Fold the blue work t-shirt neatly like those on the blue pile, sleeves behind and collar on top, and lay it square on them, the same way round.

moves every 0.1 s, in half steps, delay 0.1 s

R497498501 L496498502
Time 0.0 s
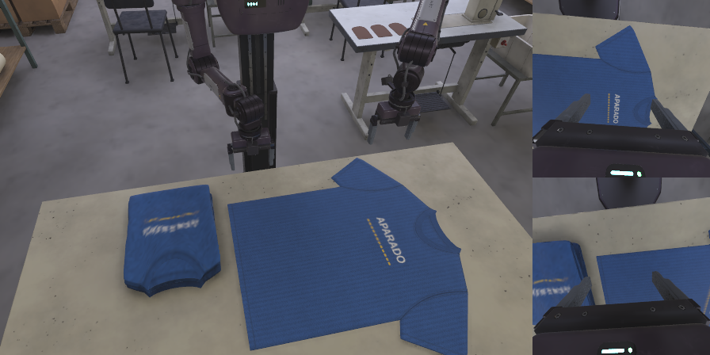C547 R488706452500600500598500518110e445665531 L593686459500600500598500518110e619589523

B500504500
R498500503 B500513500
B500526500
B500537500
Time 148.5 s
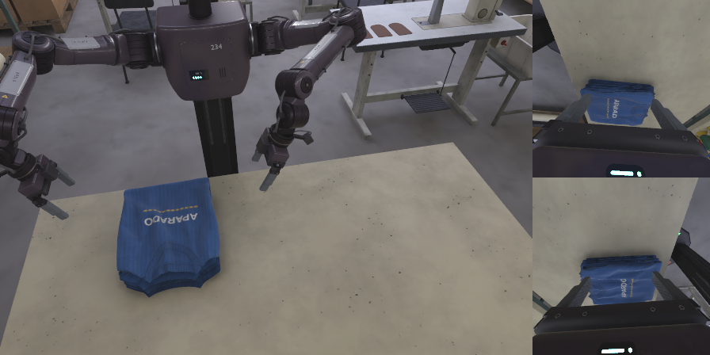C547 R364693407534594507479500598110e344621478 L494693430459591491521500402110e558618505

hold
R501498503 L502500504
R500498500
hold
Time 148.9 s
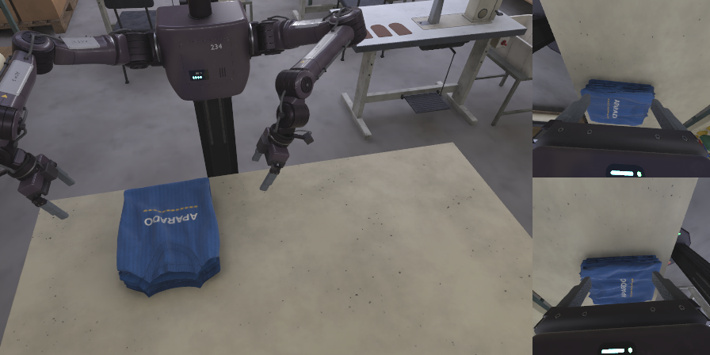C547 R364693407534594507479500598110e344621478 L494693431459591491521500402110e558618505

R502498504
hold
hold
hold
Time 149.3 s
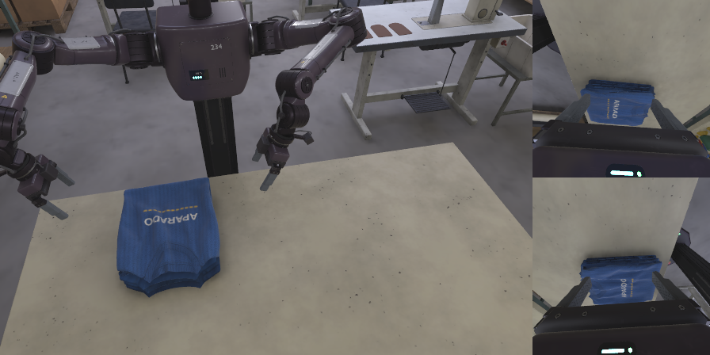C547 R364693407534594507479500598110e344621477 L494693431459591491521500402110e558618505

hold
hold
hold
hold
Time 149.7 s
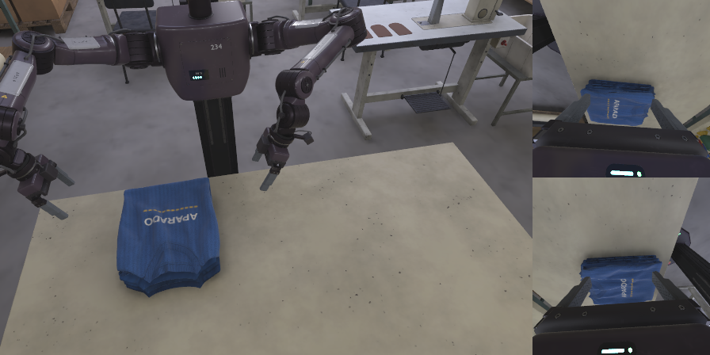C547 R364693407534594507479500598110e344621477 L494693431459591491521500402110e558618505

hold
hold
hold
hold
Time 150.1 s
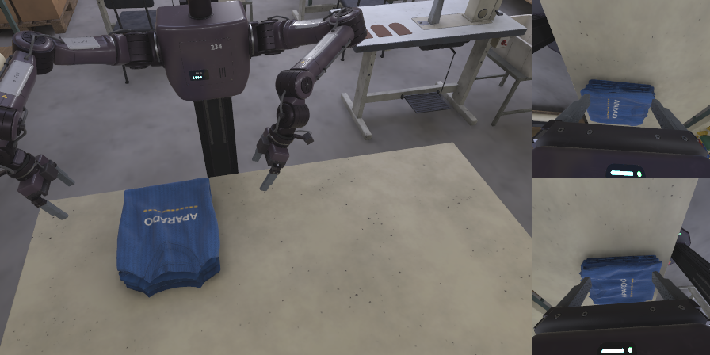C547 R364693407534594507479500598110e344621477 L494693431459591491521500402110e558618505

done
